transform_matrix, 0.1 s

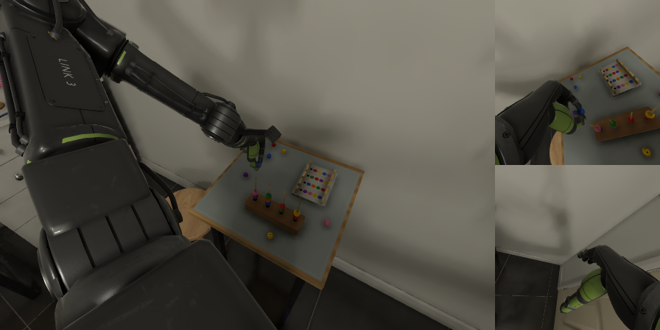R 465 -266 395, 0 0 -100, 100 0 0, 96, tips 15 -12 123, 21 106 124, 4 106 125, -13 107 122, -28 104 102. L 384 410 167, 7 -13 -99, -88 -48 0, 5, tips 16 -33 123, 16 -60 125, 7 -45 63, -10 -42 56, -22 -41 51. Base. Head 51 46. Camera 72 64 635, 43 55 -72, 78 -62 0
right matrix: 0.000 1.000 -0.002 0.465 1.000 0.000 0.000 -0.266 0.000 -0.002 -1.000 0.395; gripper: 0.096; thumb: 0.015 -0.012 0.123; index: 0.021 0.106 0.124; middle: 0.004 0.106 0.125; ring: -0.013 0.107 0.122; little: -0.028 0.104 0.102
left matrix: 0.471 -0.879 0.070 0.384 -0.869 -0.477 -0.133 0.410 0.150 0.002 -0.989 0.167; gripper: 0.005; thumb: 0.016 -0.033 0.123; index: 0.016 -0.060 0.125; middle: 0.007 -0.045 0.063; ring: -0.010 -0.042 0.056; little: -0.022 -0.041 0.051
base: 0.000 0.000 0.000
head: 0.897 0.797

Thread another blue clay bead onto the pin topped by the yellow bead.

right matrix: 0.000 1.000 -0.002 0.465 1.000 0.000 0.002 -0.266 0.002 -0.002 -1.000 0.394
left matrix: 0.334 -0.942 0.045 0.389 -0.930 -0.337 -0.147 0.386 0.153 0.007 -0.988 0.177; gripper: 0.000; thumb: 0.016 -0.041 0.121; index: 0.018 -0.052 0.122; little: -0.021 -0.041 0.051
head: 0.896 0.797
